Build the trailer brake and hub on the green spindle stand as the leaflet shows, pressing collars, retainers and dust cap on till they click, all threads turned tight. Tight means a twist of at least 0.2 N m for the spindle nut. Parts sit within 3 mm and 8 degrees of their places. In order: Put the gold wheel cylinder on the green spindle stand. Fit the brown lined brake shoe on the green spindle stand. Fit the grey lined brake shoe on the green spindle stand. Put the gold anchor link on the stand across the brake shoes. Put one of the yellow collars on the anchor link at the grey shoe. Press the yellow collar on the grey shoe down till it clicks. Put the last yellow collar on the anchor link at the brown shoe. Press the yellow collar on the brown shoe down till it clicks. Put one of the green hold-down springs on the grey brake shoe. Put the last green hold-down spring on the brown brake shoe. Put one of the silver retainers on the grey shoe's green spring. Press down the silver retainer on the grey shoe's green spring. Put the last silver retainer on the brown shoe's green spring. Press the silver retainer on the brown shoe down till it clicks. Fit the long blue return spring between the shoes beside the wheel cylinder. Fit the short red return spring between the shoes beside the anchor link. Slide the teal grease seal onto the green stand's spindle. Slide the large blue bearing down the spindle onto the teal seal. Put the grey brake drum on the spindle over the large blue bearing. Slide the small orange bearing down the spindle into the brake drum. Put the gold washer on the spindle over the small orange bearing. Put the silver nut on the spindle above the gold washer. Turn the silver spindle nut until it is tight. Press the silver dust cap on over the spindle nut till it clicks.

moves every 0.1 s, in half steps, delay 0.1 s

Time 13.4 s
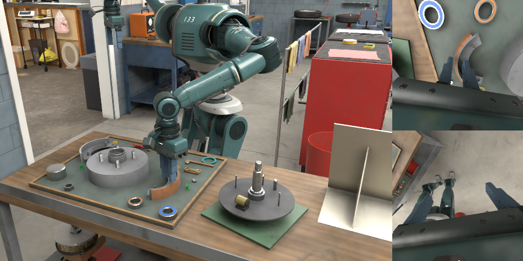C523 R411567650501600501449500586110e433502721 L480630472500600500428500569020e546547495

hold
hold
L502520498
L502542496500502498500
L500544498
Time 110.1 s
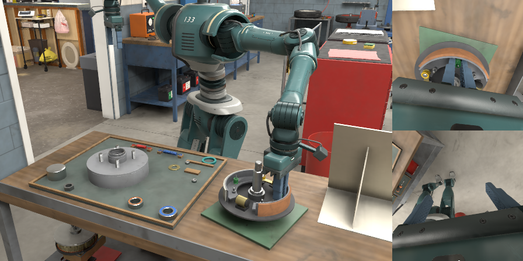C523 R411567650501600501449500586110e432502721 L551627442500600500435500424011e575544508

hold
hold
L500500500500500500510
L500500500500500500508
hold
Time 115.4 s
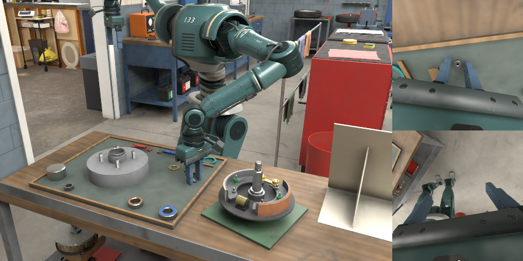C523 R411567651501600500449500586110e433503721 L498644491500600500430500429027e562552501

hold
hold
hold
hold
L500490498
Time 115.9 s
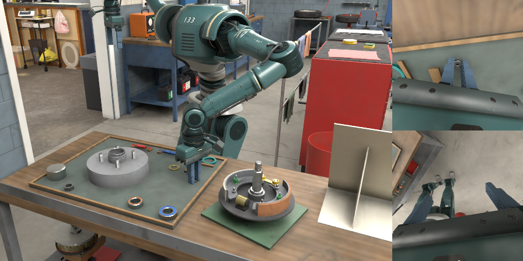C523 R411567651501600500449500586110e433503721 L498644491500600500430500429014e562552501

L502466496
L513444486500498500500
L531432472
L546438459500496500500
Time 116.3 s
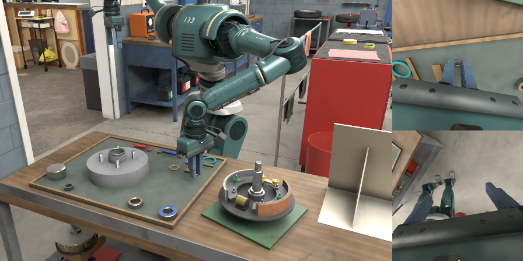C523 R411567650501600501449500586110e433503721 L500635488500600500430500428014e565549502

L558452447500496500500
L563462438500496500500
L565464436500496500500e535488522
L566466440500496500500
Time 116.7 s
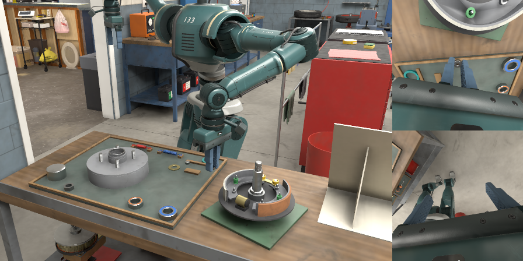C523 R411567650501600501449500586110e433503721 L512625476500600500432500427014e574543507

L562468441500494500500
L553480452
L534496466
L518506482
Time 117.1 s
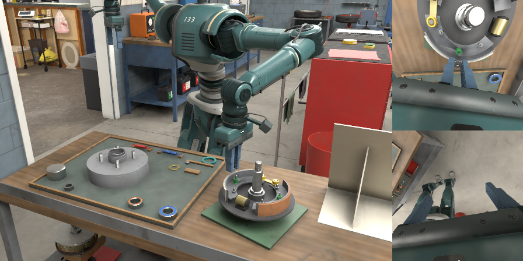C523 R411567650501600501449500586110e433502721 L525619465499600500434500425014e579541511

L507504493
hold
L500500500
L500500500500498500500
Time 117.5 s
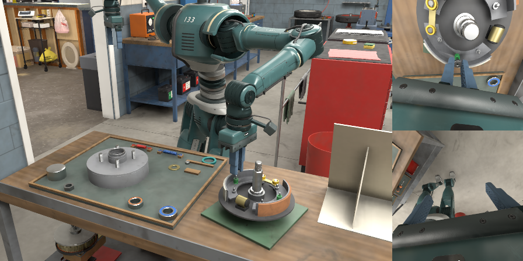C523 R411567650501600501449500586110e433502721 L526620463500600500434500425014e579541511

hold
hold
L498508502
L498516502
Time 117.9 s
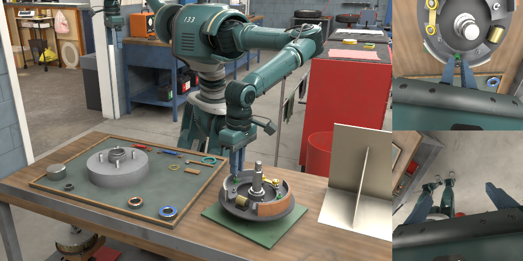C523 R411567650501600501449500586110e433502721 L526620463500600500435500424014e579541511

L498516502
L500514500
L502516500
L500518500
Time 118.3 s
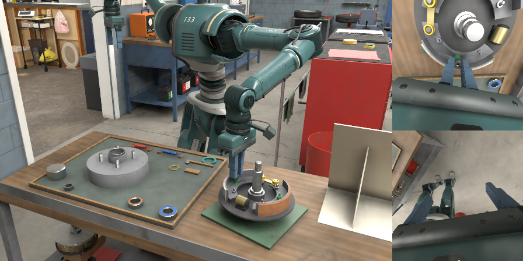C523 R411567651501600500449500586110e432502721 L526623463500600500435500424014e578541511

L500516500
hold
L500502500
hold
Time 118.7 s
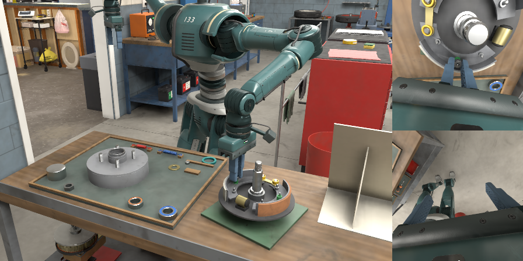C523 R411567650501600500449500586110e432502721 L526625463499600500435500424014e578541510

L500502500500500500510
L500502500500500500508
hold
hold
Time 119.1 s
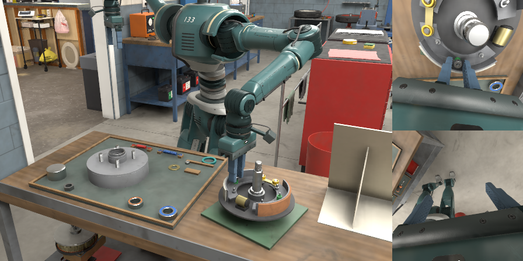C523 R411567650501600501449500586110e433502721 L526626463500600500435500424022e578541510

L500496500
L500488500
L500478500
L500484500
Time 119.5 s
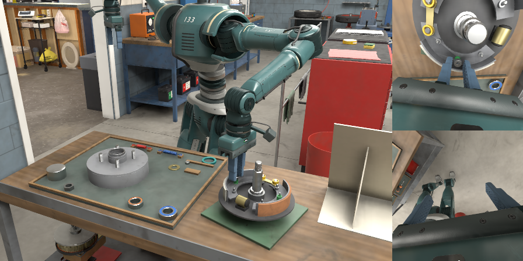C523 R411567650501600501449500586110e433502721 L526624463500600500435500424022e578541510

hold
hold
L500500498500500500487
hold
hold
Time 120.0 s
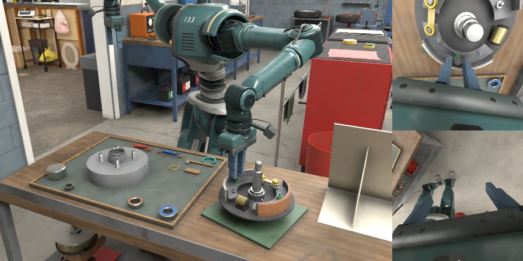C523 R411567650501600501449500586110e433502721 L526622463500600500435500424021e579541511

hold
L500502500
L500508500
L500514500
